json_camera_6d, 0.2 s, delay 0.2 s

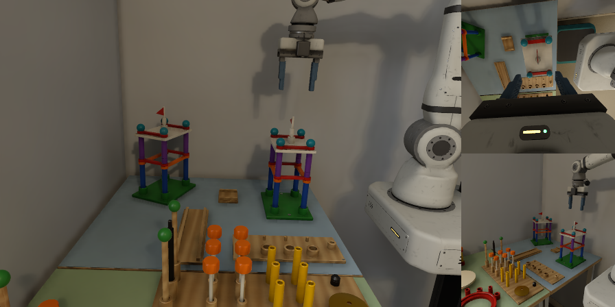R 177 -182 905, -4 96 29, 100 4 2, 70. Camera 433, 4 -96 -29
{"arm": {"position": [0.177, -0.182, 0.905], "rotation": [-0.005, -0.292, 0.956, 0.999, 0.038, 0.017], "gripper": 0.070}}

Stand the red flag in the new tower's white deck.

{"arm": {"position": [0.177, -0.169, 0.862], "rotation": [-0.005, -0.292, 0.956, 0.999, 0.036, 0.017], "gripper": 0.110}}
